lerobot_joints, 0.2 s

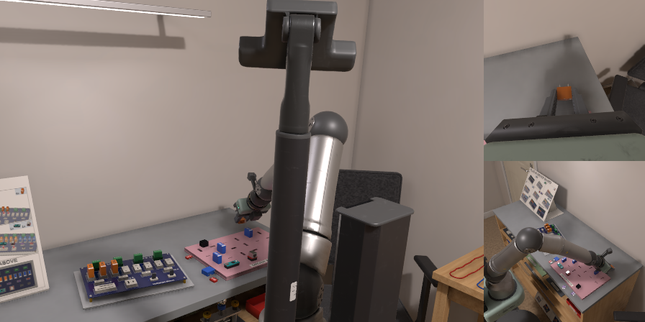R joints 63 35 37 109 -31 1 2, 595 -305 41, 69 -13 -71, -18 -98 0, 28. Torso joints 439. Base. Camera -530 623 625, 75 -61 -25, -62 -78 4
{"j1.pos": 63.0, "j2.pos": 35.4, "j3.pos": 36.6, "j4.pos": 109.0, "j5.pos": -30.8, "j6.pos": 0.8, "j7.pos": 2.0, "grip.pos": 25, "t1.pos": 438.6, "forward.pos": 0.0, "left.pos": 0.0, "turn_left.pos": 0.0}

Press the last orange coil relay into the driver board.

{"j1.pos": 59.2, "j2.pos": 28.6, "j3.pos": 35.5, "j4.pos": 108.5, "j5.pos": -26.7, "j6.pos": 9.4, "j7.pos": 6.7, "grip.pos": 0, "t1.pos": 438.7, "forward.pos": 0.0, "left.pos": -0.2, "turn_left.pos": 0.0}
